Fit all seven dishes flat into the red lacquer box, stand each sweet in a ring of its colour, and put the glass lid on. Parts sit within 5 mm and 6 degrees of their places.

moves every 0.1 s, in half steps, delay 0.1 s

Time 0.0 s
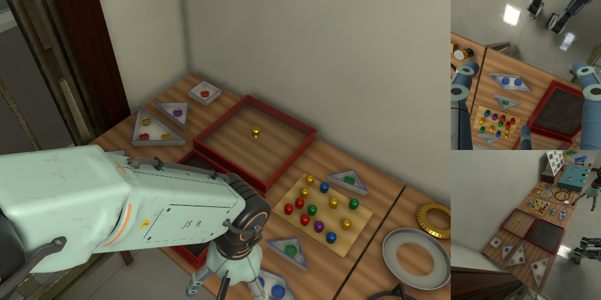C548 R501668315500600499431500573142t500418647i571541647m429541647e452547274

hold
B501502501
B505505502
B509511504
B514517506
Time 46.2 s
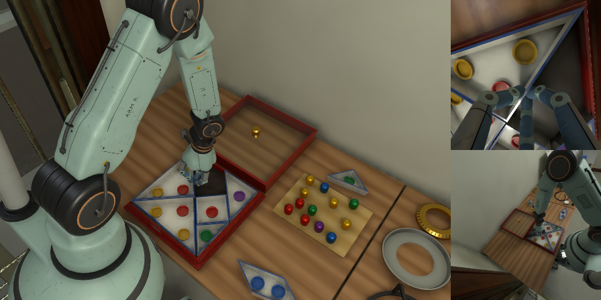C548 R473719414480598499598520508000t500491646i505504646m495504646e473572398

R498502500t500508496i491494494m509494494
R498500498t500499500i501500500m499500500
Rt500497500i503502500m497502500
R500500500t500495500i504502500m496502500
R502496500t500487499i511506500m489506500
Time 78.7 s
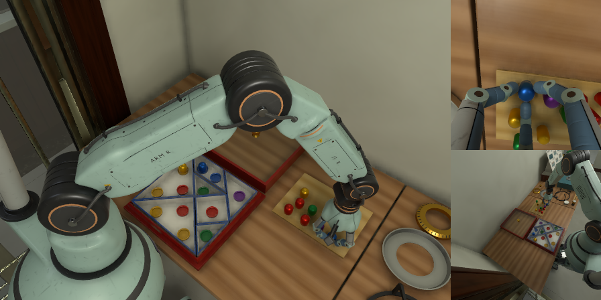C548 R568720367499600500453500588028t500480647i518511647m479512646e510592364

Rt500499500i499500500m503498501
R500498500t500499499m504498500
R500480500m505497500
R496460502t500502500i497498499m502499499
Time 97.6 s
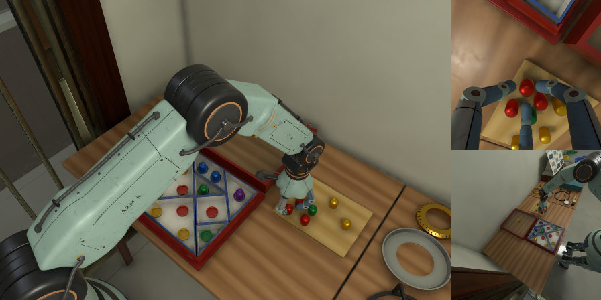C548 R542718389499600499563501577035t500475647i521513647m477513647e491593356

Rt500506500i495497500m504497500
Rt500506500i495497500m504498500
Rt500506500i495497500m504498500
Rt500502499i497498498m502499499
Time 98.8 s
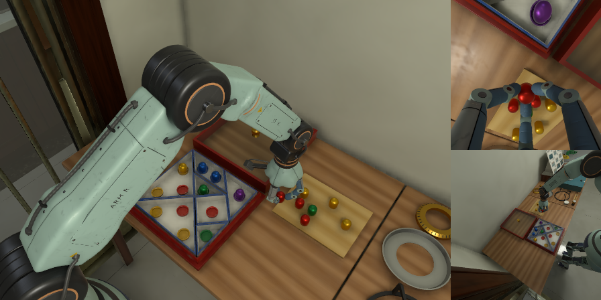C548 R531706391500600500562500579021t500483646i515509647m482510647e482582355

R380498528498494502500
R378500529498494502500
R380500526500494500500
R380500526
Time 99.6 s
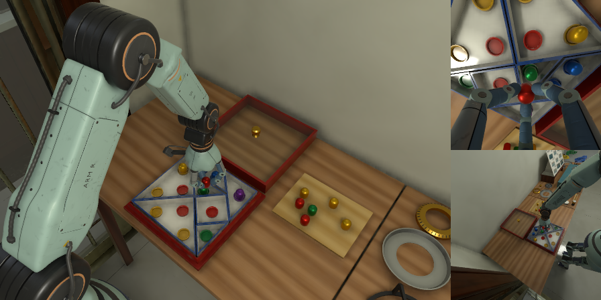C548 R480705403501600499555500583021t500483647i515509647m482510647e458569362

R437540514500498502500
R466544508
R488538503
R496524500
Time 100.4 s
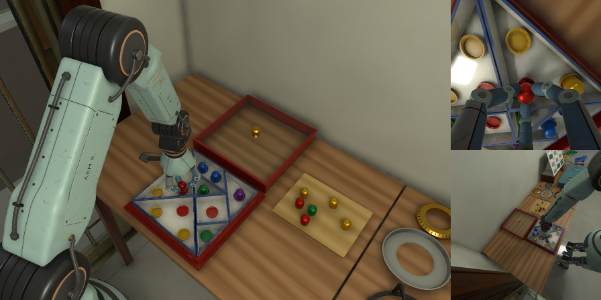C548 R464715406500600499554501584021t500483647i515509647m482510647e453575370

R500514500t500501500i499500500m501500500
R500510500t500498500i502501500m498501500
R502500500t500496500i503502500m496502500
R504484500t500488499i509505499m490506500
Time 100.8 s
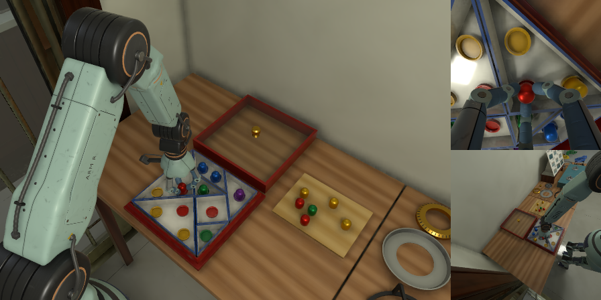C548 R464717406500600499554501584024t500481647i517510647m482511647e453576371

R514468499500502500500t500488500i509505500m488507500
R546462499500508500500t500492500m494504500
R580468498500516500500t500498500m499500500
R604482497500522500500i501500500m502499500
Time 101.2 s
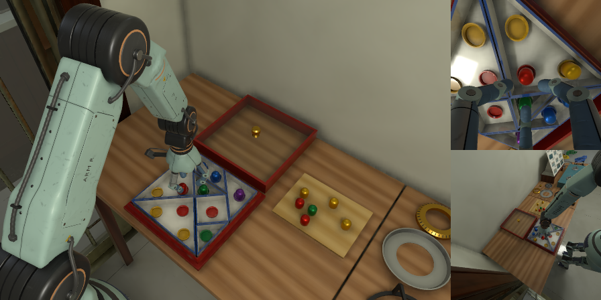C548 R471711406500600499557501582046t500470647i525515647m472516647e454573367

R614494496500524500500
R618498496500524500500
R620500496500524498500
R618500496500524498500
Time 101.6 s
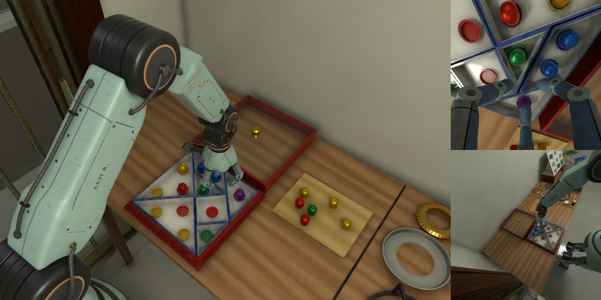C548 R496709405499600499571501570044t500470647i526515647m474515646e465575364

R620500496500524498500
R620500496500524498500
R618502496500524500500
R620500496500524500500
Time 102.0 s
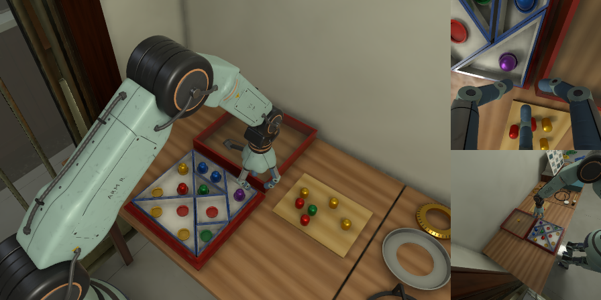C548 R522709404499600499583501556044t500470647i526515647m474515646e477583362

R618500496500524498500
R610506496500522498500
R596512495500520498500
R570520497502514498500
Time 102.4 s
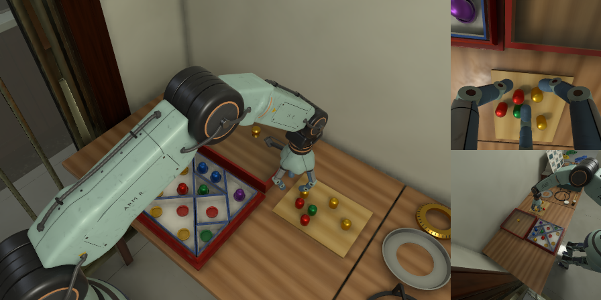C548 R547710403499600499591502541044t500470647i526515647m474515646e489597360

R540522499502508498500
R518516501500504498500
hold
hold
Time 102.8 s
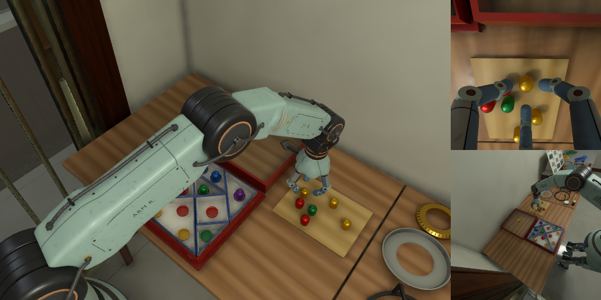C548 R555714403499600499593501536044t500470647i526515647m474515646e495606360

hold
hold
hold
R500514500t500505500i495497500m504498500
R500528500
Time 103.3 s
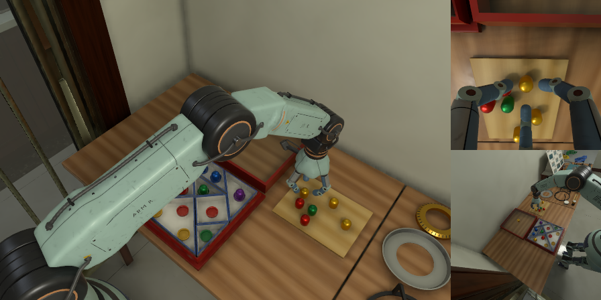C548 R555714403500600499593501536044t500470647i526515647m474515646e495606360

R500530500t500505500i495497500m504498500
R498524500t500505500i495497500m504497500
R500514500t500505500i495497500m504497500
Rt500505500i495497500m504497500
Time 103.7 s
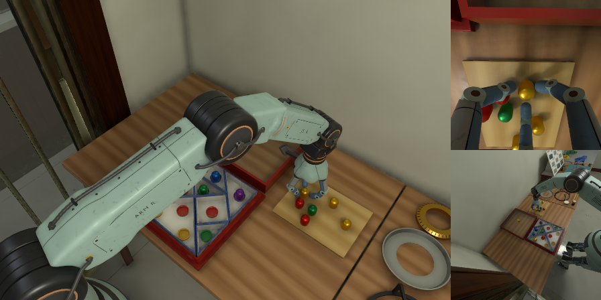C548 R555720403499600499593501536033t500476647i521512647m478513646e496610361

R500500500t500505500i495497500m504498500
Rt500505500i495497500m504498500
Rt500499500i499499499m504498500
R500496500t500503498i495497497m504498498
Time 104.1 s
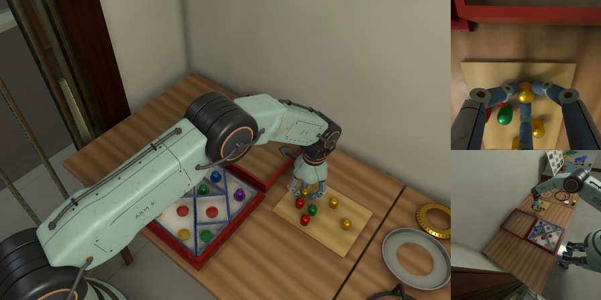C548 R555720403500600499593501536023t500481647i516509648m482510647e496610361

R500480500t500506497i492495495m507496496
R496460500t500506498i493496497m505497497
R472440500t500504499i494497498m504498498
R444434500500498500500i495497498
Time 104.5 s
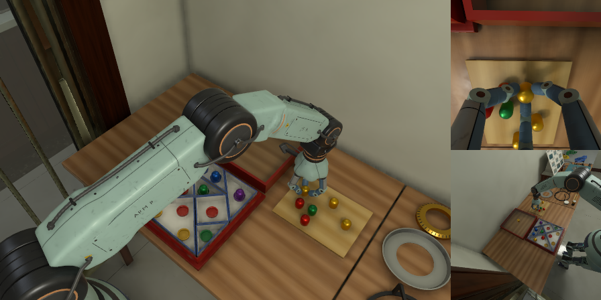C548 R555716403500600499593501536022t500481646i516509647m483510646e495607360

R414450500t500504498
R390474502500496500500t500505498i494496497m505497498
R380490502t500504498
R374498501498496502500t500504498
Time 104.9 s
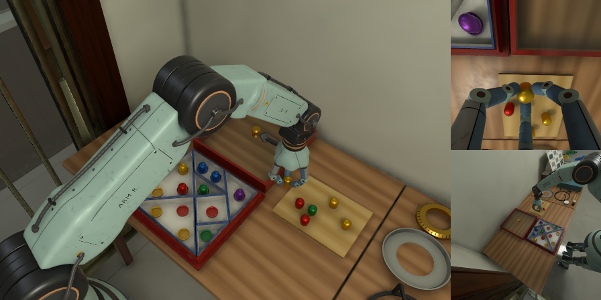C548 R537705403500600500593500538022t500481646i516509647m482510646e484589360

R374500501498496502500t500505498i493496497m506497497
R376500501500496502500
R374500501500496502500i493495497
R372500501500496502500
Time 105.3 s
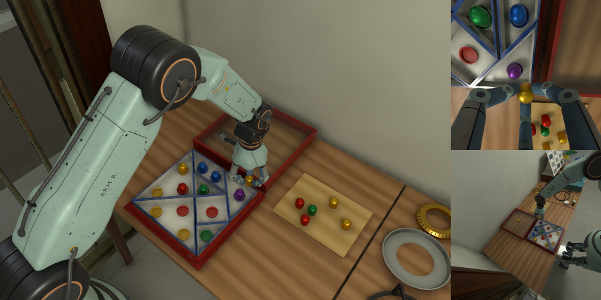C548 R510705404500600500592500540022t500481646i515509647m483510646e471577360

R372500503500496502500
R376500503498496502500i494496497
R374498501498496502500i493496497
R376500501500496500500i494496497m505497498
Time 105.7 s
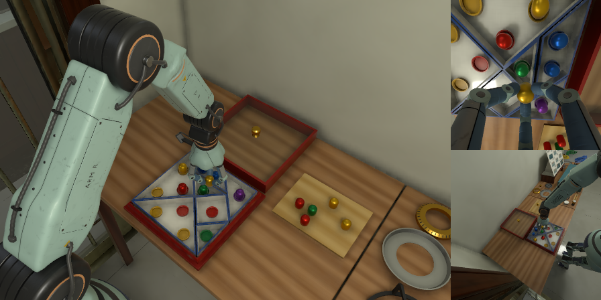C548 R482705404500600499590500543022t500481646i515509647m483510646e459570362

R380504500500496500500i493495497m506497498
R386510502500496502500
R408524502500496502500
R432538501
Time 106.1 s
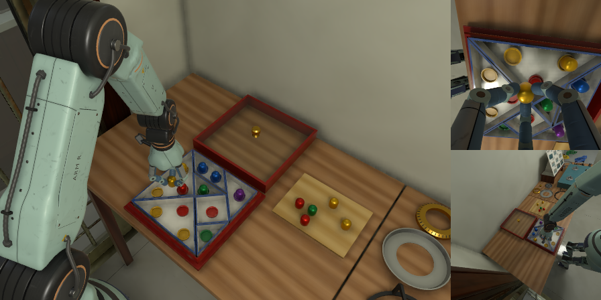C548 R456706404501600499589500546022t500481646i515509647m483510646e446566364

R462544501i494496497m505498498
R486540499t500504498i495497497m504498498
R498524500
Ri495496497
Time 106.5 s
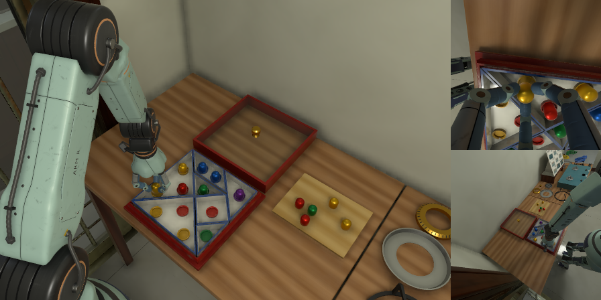C548 R446714404500600499588500547022t500481646i515509647m482510646e443571370

Rm505498498
hold
R500502500t500503499i496497498m504498499
R500510500t500501500i499499500m501499500
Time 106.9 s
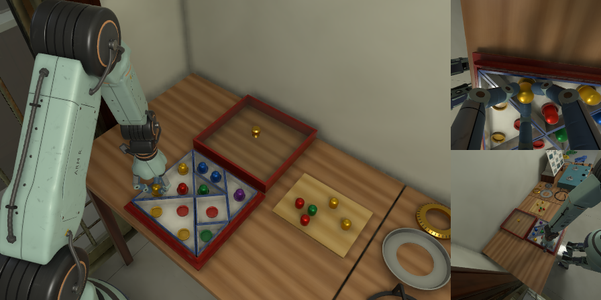C548 R446715404500600499588500547022t500481646i516509647m482510646e443572371

R500516502t500499500i501501500m499500500
R502512502t500497500i503502500m497502500
R502502500t500495500i504502500m495503500
R504482500t500490500i510506500m491505500
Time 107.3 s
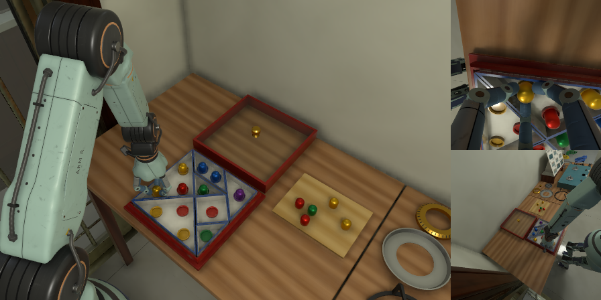C548 R446718404500600499588500547025t500480646i517510647m481510647e444574372

R514466499500502500500t500492500i508505500m494504500
R546462495500510500500
R582468492500518500500
R606482491500522500500
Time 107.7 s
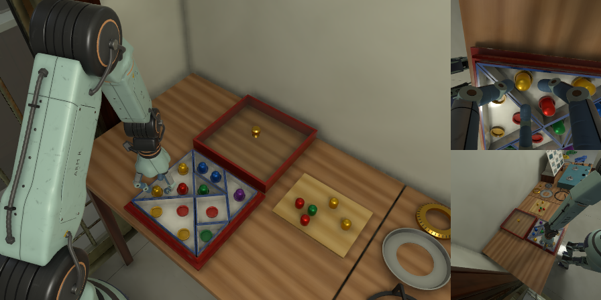C548 R451712404500600499590500544043t500471647i525515647m474515647e445570368

R616492490500524500500
R617498488500526500500
R621500488500526500500
R619502488500526498500
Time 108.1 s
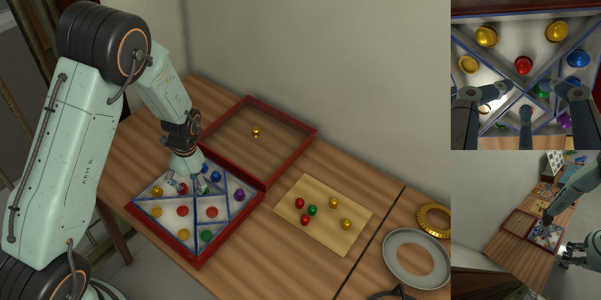C548 R475709402499600500596501527044t500470646i526515647m474515647e457570363

R622500490500526498500
R622500490500526498500
R619500488500524498500
R619500488500526498500
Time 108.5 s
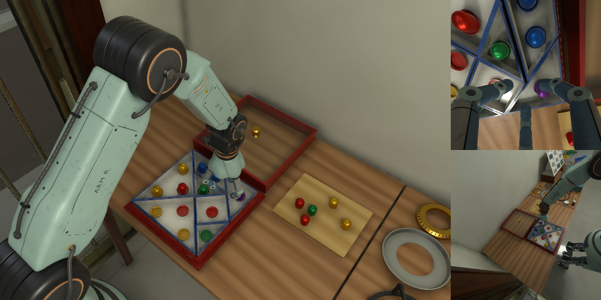C548 R501709399499600500600501508044t500470646i526515647m474515647e469575361

R620500490500526498500
R622500490500526500500
R617502488500524500500
R611506488500524498500
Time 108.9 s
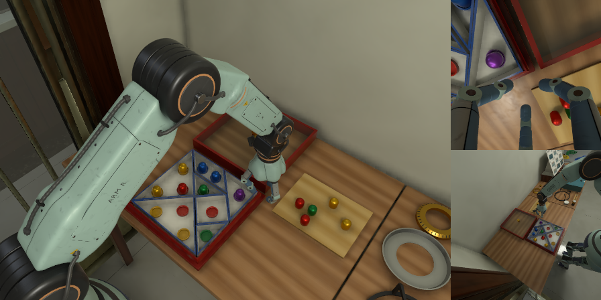C548 R527709397499600500599501488044t500470646i526515647m474515647e482584358

R600510491500522498500
R570518493500514498500
R540524497500508498500
R518518499
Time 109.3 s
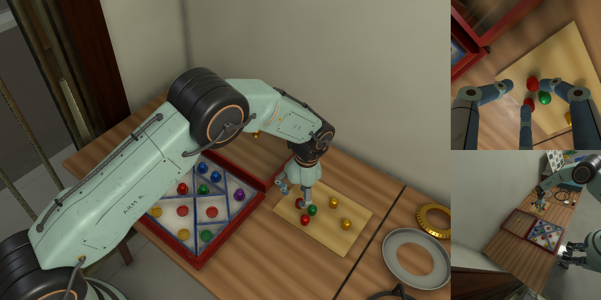C548 R548712394499600499596501473044t500470646i526515647m474515647e492595356

hold
hold
hold
hold
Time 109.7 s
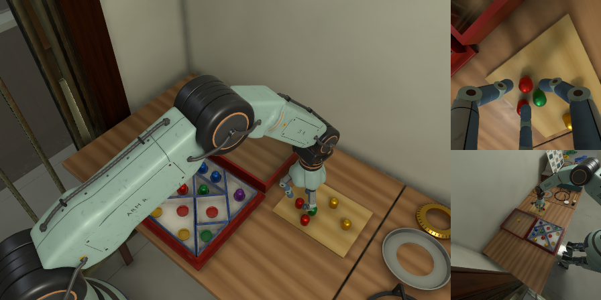C548 R550714394499600499596501472044t500470646i526515647m474515647e493598357

hold
hold
R500500502
hold
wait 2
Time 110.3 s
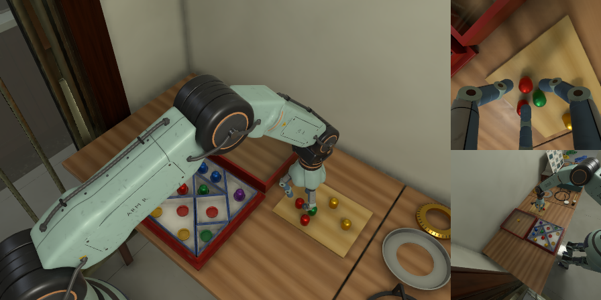C548 R550714395499600499596500472044t500470646i526515647m474515647e493598357

R498512500t500505500i495497500m504498500
R498526498
R498530498t500505500i495497500m504498500
R500524500t500505500i495497500m504497500
